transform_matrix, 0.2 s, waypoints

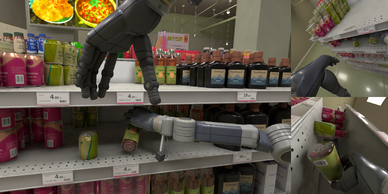R 720 -223 102, 71 -61 -36, 70 55 45, 52, tips 16 10 125, 21 78 125, 3 76 125, -12 69 121, -28 74 109. L 509 107 269, 0 0 -100, -100 0 0, 96, tips 15 12 123, 21 -106 124, 4 -106 125, -13 -107 122, -28 -104 102. Camera 333 319 299, 52 -84 -13, -85 -53 2
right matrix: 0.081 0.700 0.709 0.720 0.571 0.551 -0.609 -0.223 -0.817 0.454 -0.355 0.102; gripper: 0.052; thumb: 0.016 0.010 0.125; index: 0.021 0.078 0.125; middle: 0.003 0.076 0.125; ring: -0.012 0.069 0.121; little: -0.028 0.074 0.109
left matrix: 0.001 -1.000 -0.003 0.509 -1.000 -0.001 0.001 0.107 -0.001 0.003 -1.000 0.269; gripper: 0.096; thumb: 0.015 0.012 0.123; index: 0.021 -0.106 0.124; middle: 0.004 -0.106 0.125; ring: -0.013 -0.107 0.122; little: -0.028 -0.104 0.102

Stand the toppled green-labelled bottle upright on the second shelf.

right matrix: 0.129 0.725 0.676 0.710 0.465 0.558 -0.687 -0.238 -0.876 0.404 -0.266 0.107; gripper: 0.037; thumb: 0.016 0.047 0.116; index: 0.020 0.057 0.121; middle: 0.004 0.066 0.123; ring: -0.012 0.069 0.122; little: -0.028 0.075 0.109
left matrix: 0.001 -1.000 -0.002 0.508 -1.000 -0.001 0.000 0.107 0.000 0.002 -1.000 0.269
